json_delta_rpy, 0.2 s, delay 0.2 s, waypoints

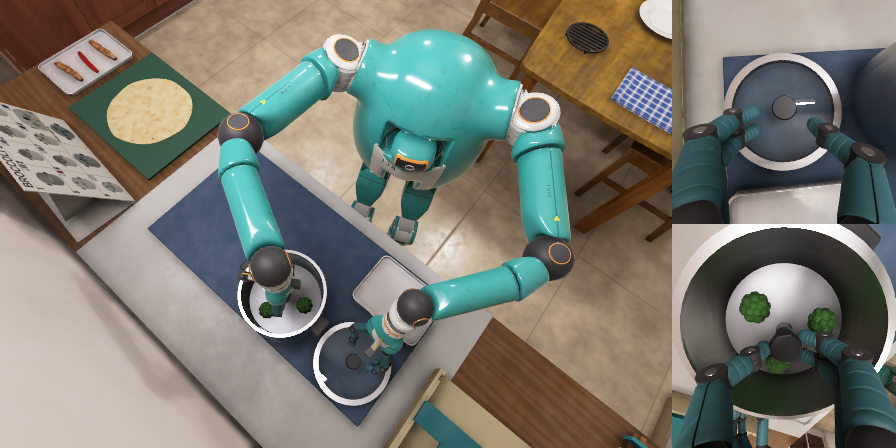R 582 -178 177, -2 -1 -100, -97 -22 2, 27, tips 0 -22 145, 12 23 146, -12 22 146. L 636 45 93, 41 -23 -88, -47 -88 1, 51, tips 0 34 145, 12 -33 147, -12 -33 147. Base. Camera 731 -32 1028, -39 -10 -92, -33 94 4

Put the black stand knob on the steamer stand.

{"right": {"position": {"x": 0.3, "y": -0.7, "z": -2.0}, "rotation": {"roll": 0.3, "pitch": 0.4, "yaw": -55.2}, "grip": 0.10, "thumb": {"thumb_x": 0.0, "thumb_y": 22.7, "thumb_z": -10.2}, "index": {"index_x": 0.0, "index_y": -20.2, "index_z": -7.3}, "middle": {"middle_x": 0.0, "middle_y": -19.7, "middle_z": -7.0}}, "left": {"position": {"x": -0.1, "y": 0.7, "z": 0.0}, "rotation": {"roll": -0.1, "pitch": 0.2, "yaw": 0.2}, "thumb": {"thumb_x": 0.0, "thumb_y": 0.3, "thumb_z": 0.0}, "index": {"index_x": 0.0, "index_y": -0.2, "index_z": 0.0}, "middle": {"middle_x": 0.0, "middle_y": -0.8, "middle_z": 0.0}}, "base": {"forward": -0.6, "left": 0.1, "turn_left": 0.0}}
